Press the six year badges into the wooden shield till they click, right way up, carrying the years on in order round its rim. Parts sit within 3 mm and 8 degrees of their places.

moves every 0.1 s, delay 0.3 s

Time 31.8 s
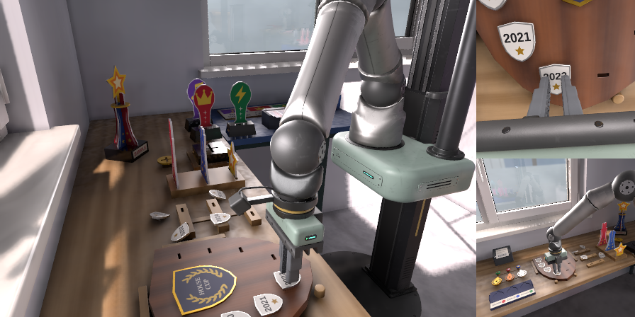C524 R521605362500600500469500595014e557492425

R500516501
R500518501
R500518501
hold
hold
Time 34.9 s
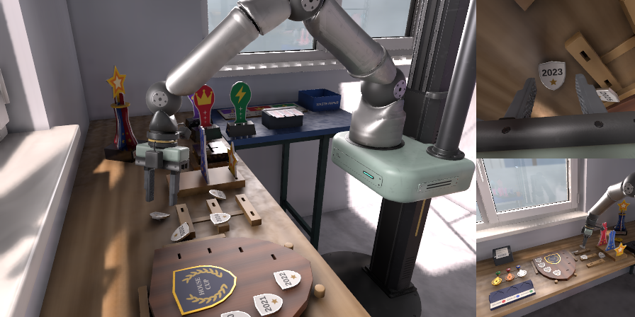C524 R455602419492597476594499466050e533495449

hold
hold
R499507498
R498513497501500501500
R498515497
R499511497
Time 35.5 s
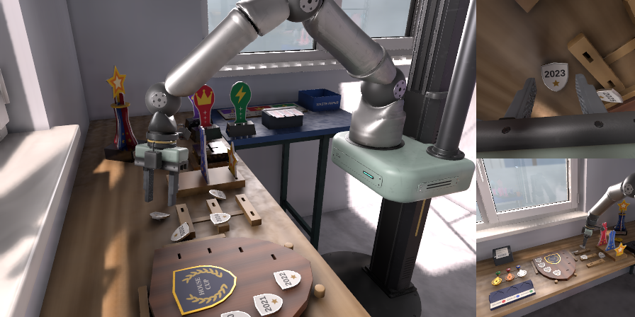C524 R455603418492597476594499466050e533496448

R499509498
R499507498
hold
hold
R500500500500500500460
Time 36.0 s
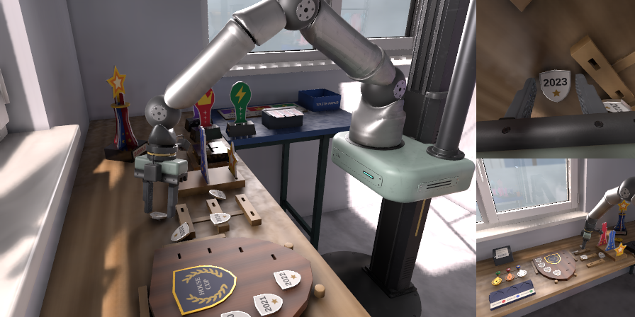C524 R454610417491597477594500466050e531499447

R500500500500500500460
R500500500500500500461
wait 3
R501491501
R503482501500497501500
R514478494502488503500
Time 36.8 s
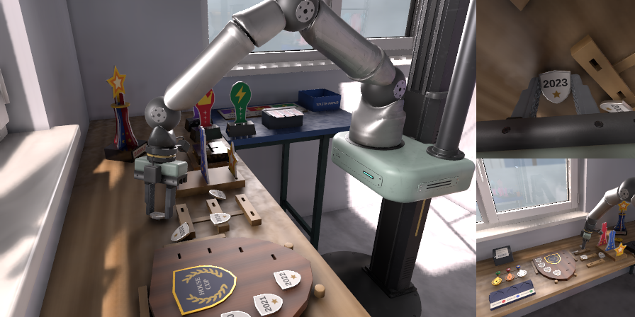C524 R454610417491597477594500466039e531499447

R525481486504478505500
R531485482506471507500
R531491481506468507500
R530495480506466507500
R527497482507466507500
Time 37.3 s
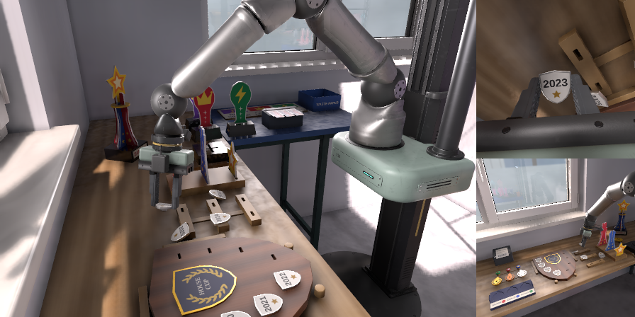C524 R462601413490597479599508490039e539490446

R526497483507467506500
R526498484506467505500
R525499483506467505500
R525500483507467505500
R526500483507467505500
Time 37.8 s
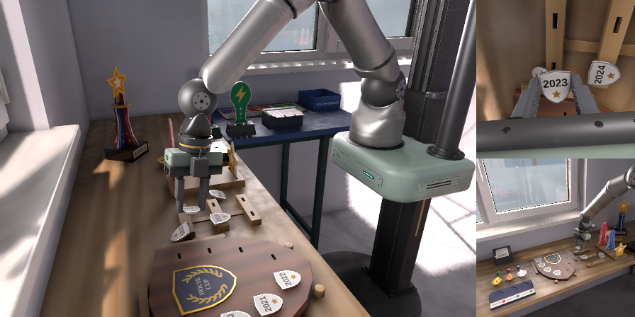C524 R478598402489598485583517553039e547484444

R526499483507466505500
R526501483507466504500
R528502481507467503500
R530502480507467503500
R532503479507468503500
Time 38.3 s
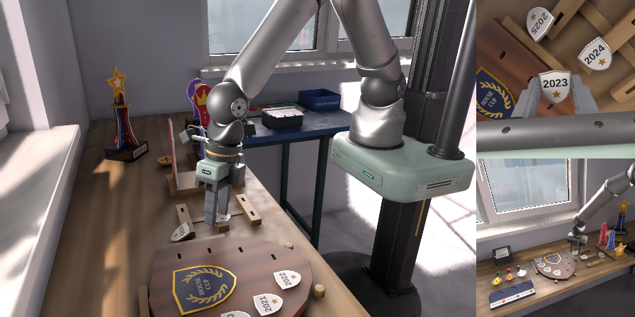C524 R492598393488599491531512594039e553481440

R529505481505475502500
R524506484504483501500
R514504491502491501500
hold
hold
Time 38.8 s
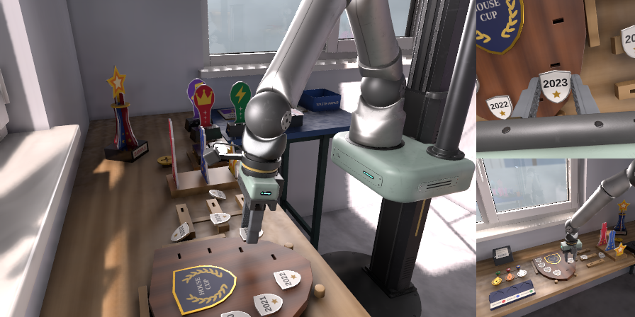C524 R508600382487599496475501597039e559481435

hold
R508502495500500500500
R515504491
R513507492
R507509496
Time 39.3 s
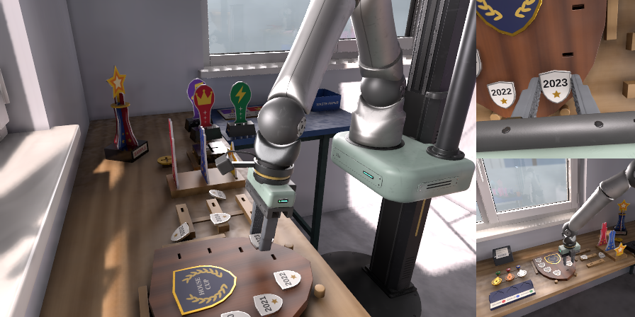C524 R510601380486599496471500596039e560481434

R503509498
R501507499
R500506500
R500506500
hold
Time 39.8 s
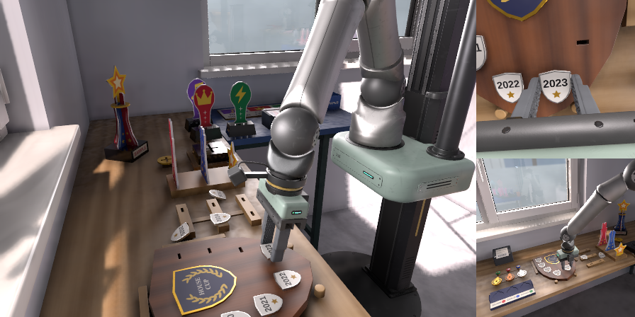C524 R515605377486599496470499596039e561483431

hold
hold
R500500501500500500510
R500500501500500500505
hold
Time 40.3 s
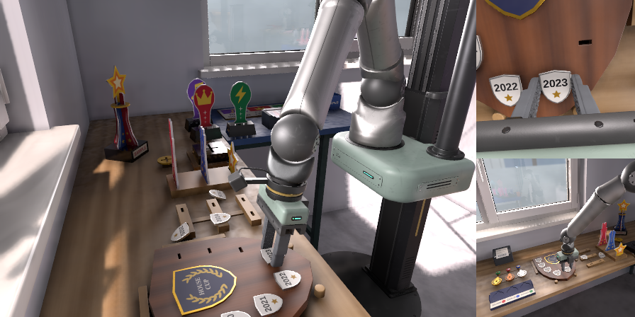C524 R515607377486599496470500596039e561484430

hold
hold
R500495500
R500491500500500498500
R503494500502500492500
R505499500504500487500
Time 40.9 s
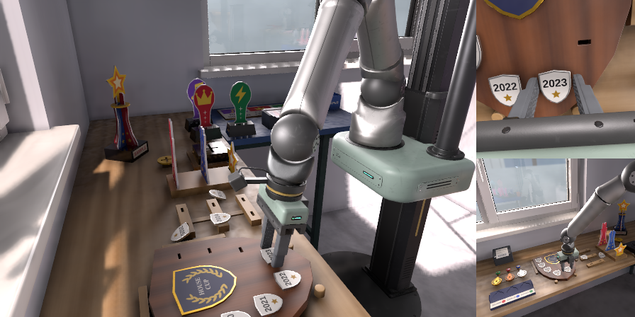C524 R515606377486599496470500596044e561483431

R503501500503500491500e482508504
R501501501501499497500
R500500500
R500500500500500500470
hold
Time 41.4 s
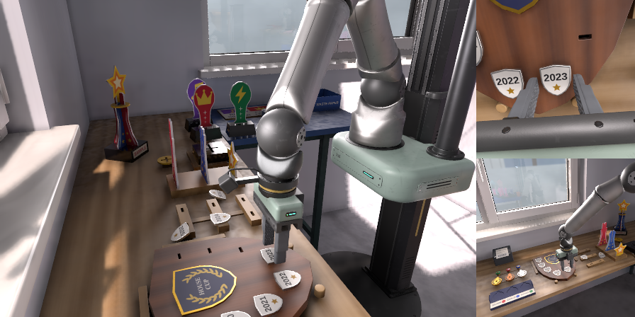C524 R517604377500600500470500596044e554486433

hold
hold
R500501500
R500505500
R500509500
R500510500
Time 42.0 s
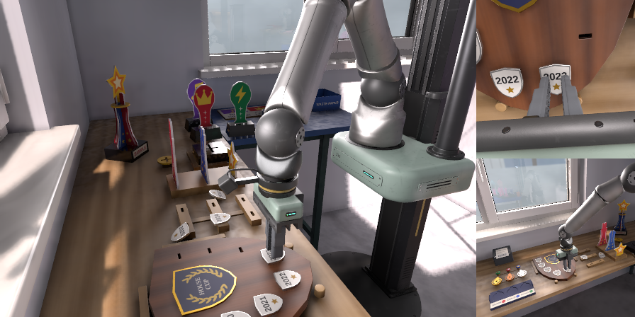C524 R517604377500600500470500595014e554486433

R500512501
R500515501
R500517501
hold
R500517501
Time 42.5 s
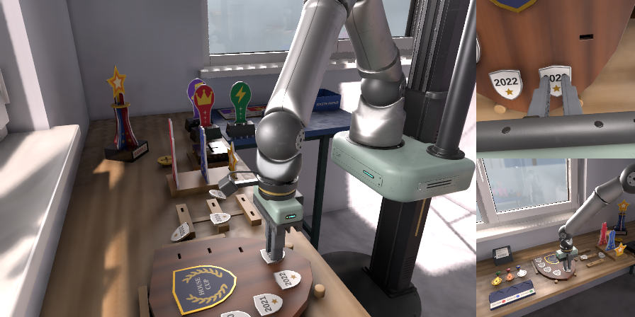C524 R517606377499600499470500595014e554486433

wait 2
R500507501
R499497502501500500536
R493487509500500500500
R485479516
R476482526
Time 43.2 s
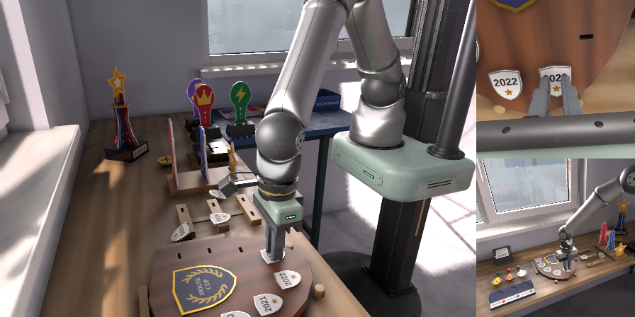C524 R517606377500600500470500595014e554486433

R469488533
R466492536
R467495536
R467498536
R469501534
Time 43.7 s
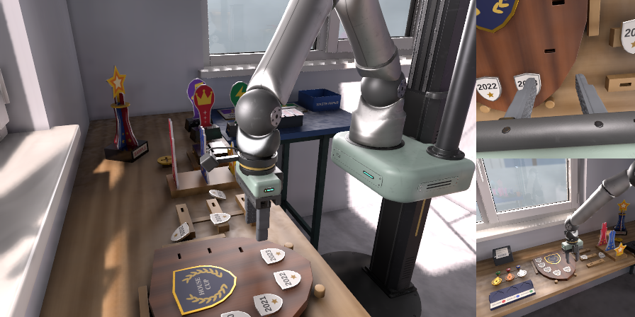C524 R505598391500600500470500595050e550481444

R477507525
R486510516
R493508508
R498503502500499500500
hold
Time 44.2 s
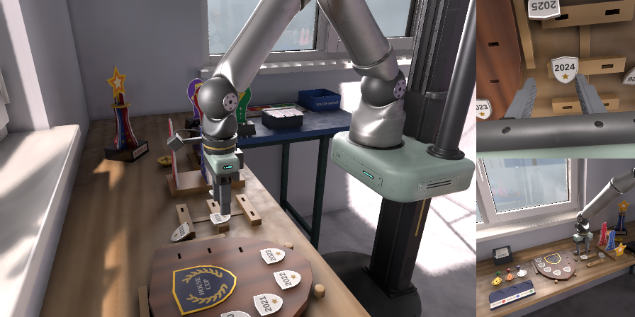C524 R490599408500600500470500595050e544482452

hold
R500507500
R500513500
R501515500
R501513500
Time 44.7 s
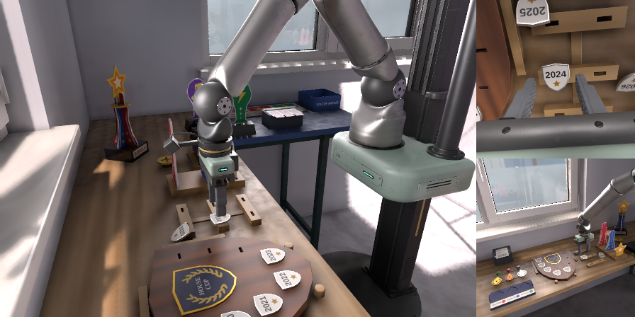C524 R489600409500600500469500595050e542483451

R500509500
R500506500
hold
hold
R500500500500500500460
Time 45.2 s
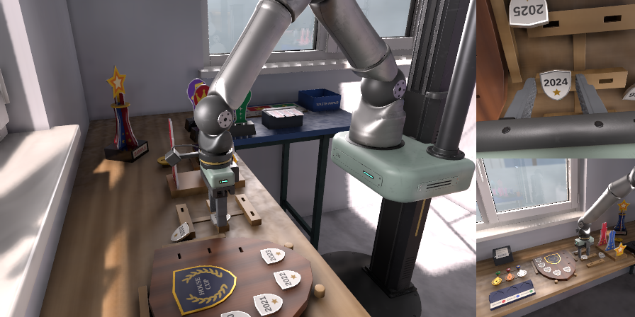C524 R489607409500600500469500595050e540486450

R500501500500500500460
R500501500500500500461
hold
hold
hold
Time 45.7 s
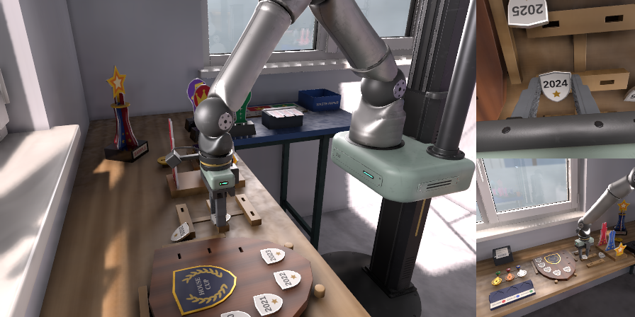C524 R489607409500600500469500595039e540486450

R500493500
R501486498
R505482489
R509483477
R514487467
R515493464500501500500
R514498468
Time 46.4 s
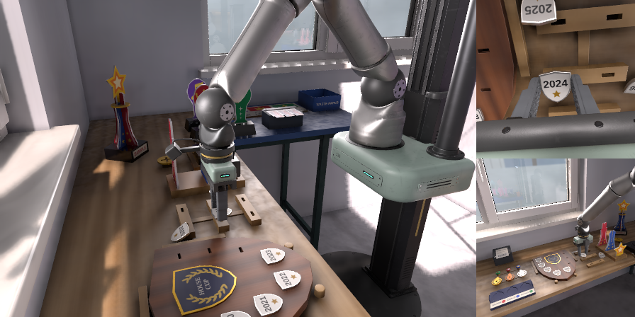C524 R490601406500600500469500595039e543484450

R510501476
R505501487
hold
hold
hold
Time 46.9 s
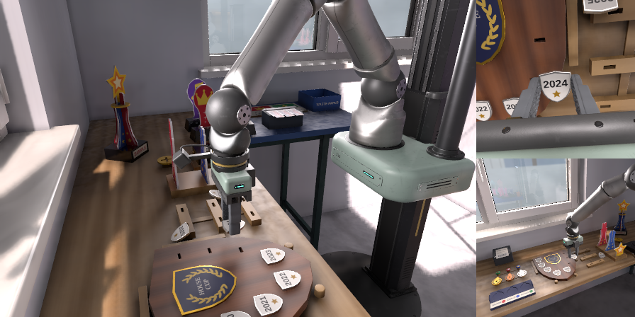C524 R497599389500600500470500595039e547486441

R503501494
R506503487
R506507485
R505509487
R503509491
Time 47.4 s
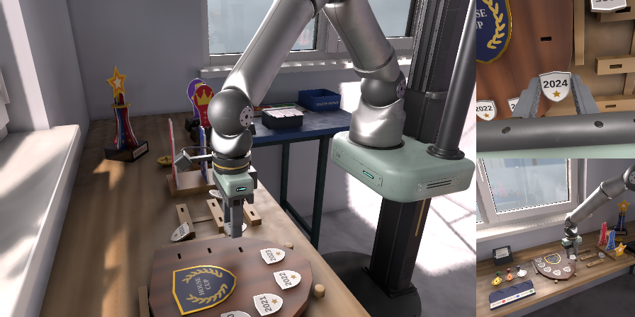C524 R498600386500600500470500595039e547487440

R502508496
R501507499
R500506500
R500506500
R500506500
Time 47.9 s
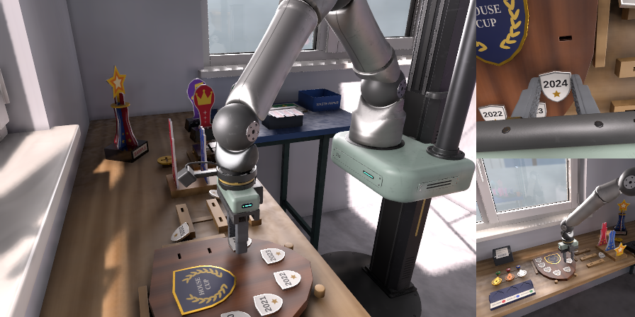C524 R500604382500600500470500595039e546490436

R500504500
hold
hold
R500500500500500500510
hold
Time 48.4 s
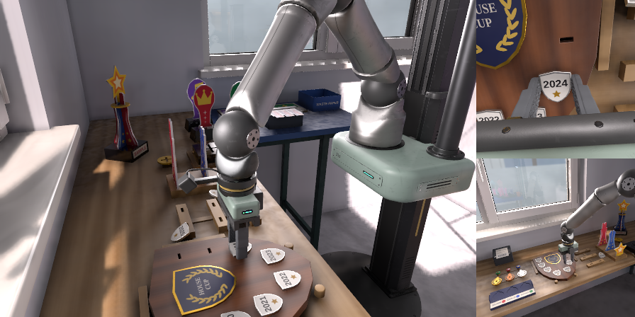C524 R500607382500600500470500595039e546491435

hold
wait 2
R503496501
R505493502500500500465
R504495501
hold
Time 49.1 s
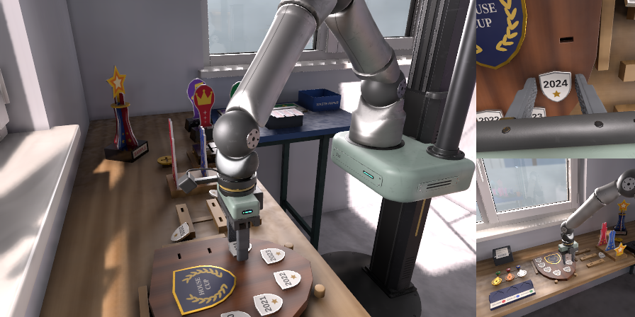C524 R500606382500600500470500595049e546490436

R500500500
hold
R500504500
R500508500
R500510500
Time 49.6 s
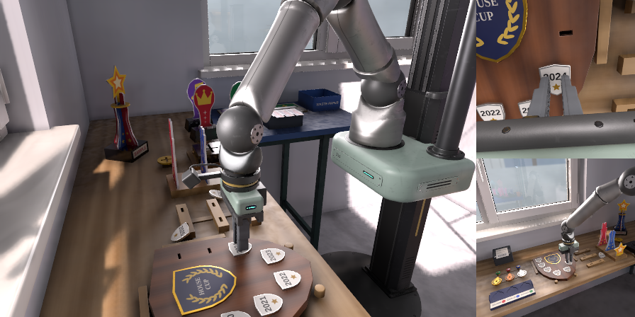C524 R501605383500600500470500595014e547489436

R500511501
R500514501
R500516501
hold
hold
R500506501
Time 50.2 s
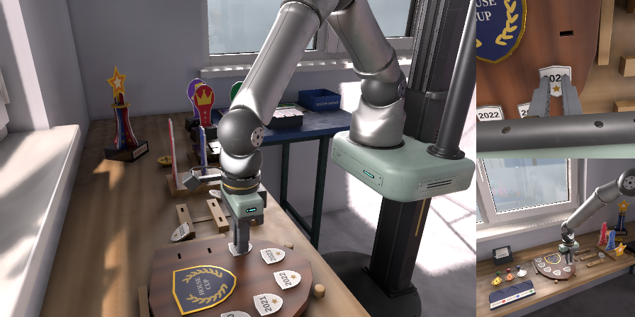C524 R501606383500600500470500595014e547490436

R500497501501498500536
R496489502500490499500
R492484503500480499500
R489488505500473498500
R488492504500469497500
R486495506500467497500
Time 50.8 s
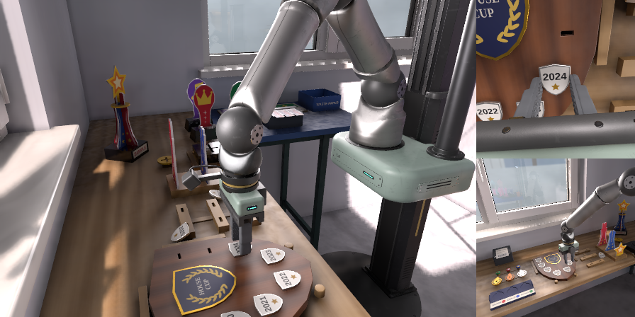C524 R500603383501600500460500591050e546489438

R488496505500466497500
R489497505499466497500
R489498504499467497500
R489497504499467497500
R490498504498466496500
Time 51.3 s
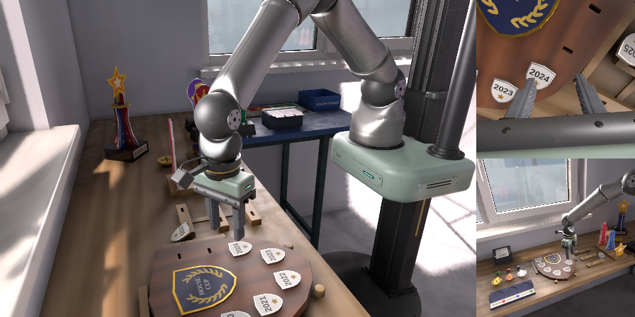C524 R494599386506600502414504551050e537492445

R490498505498466496500
R490499504498467496500
R490499503497467496500
R490499505497467496500
R490498505497467496500
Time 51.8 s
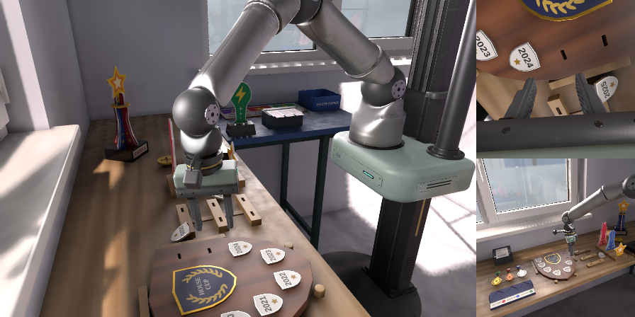C524 R488598389510599504401511489050e530498450

R490499504496467496500
R489500504496467495500
R489500505496467495500
R489500504495467495500
R489499505494467495500
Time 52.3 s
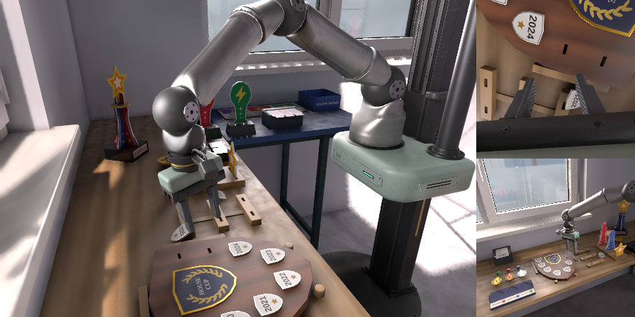C524 R482597391515599506429515431050e524505454

R488500505495467495500
R487501506495467495500
R487502506494468495500
R487503507494470495500
R490506505495476496500
